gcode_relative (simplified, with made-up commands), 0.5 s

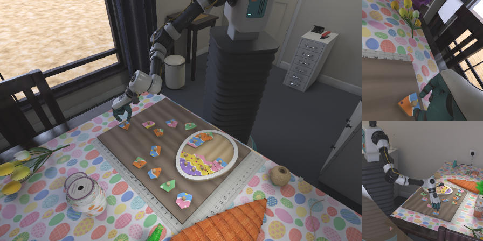R 310 -657 62, 0 0 -100, -3 -100 0, 11, tips 15 28 125, 15 66 126, 7 43 74, -10 40 66, -22 39 59. Base. Camera 1073 -476 723, -73 9 -67, 12 99 0

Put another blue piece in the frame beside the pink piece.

G91 G1 X1.1 Y-0.5 Z-12.4 A0.0 B0.0 C0.0 S6.6
M100 (thumb) -0.1 4.0 -1.0
M100 (index) 0.2 -4.8 -1.0
M100 (little) 0.8 0.1 -0.9
